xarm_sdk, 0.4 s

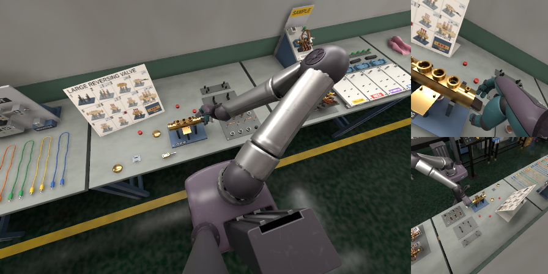R 471 -1 100, 2 21 -98, 100 0 2, 45, tips 15 17 124, 24 76 125, 6 77 126, -10 41 64, -22 40 58. Base. Camera 3 133 823, 44 -14 -89, -30 -95 0
arm.set_servo_cartesian([471.0, -0.8, 100.2, 178.6, -12.3, 90.2])
arm.set_gripper_position(397)
arm.move_thumb(14.6, 16.6, 124.5)
arm.move_index(23.6, 76.4, 125.5)
arm.move_middle(6.2, 76.6, 125.8)
arm.move_ring(-9.9, 41.5, 63.5)
arm.move_little(-21.5, 39.8, 57.5)
base.move(0.0, 0.0, 0.0)

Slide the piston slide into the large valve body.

arm.set_servo_cartesian([470.4, -4.4, 108.6, 178.7, -13.1, 90.0])
arm.set_gripper_position(437)
arm.move_thumb(14.6, 14.6, 124.5)
arm.move_index(23.6, 79.4, 125.5)
arm.move_middle(6.2, 79.6, 125.8)
arm.move_ring(-9.9, 39.9, 65.7)
arm.move_little(-21.4, 39.4, 59.2)
base.move(-0.1, 0.2, 0.0)
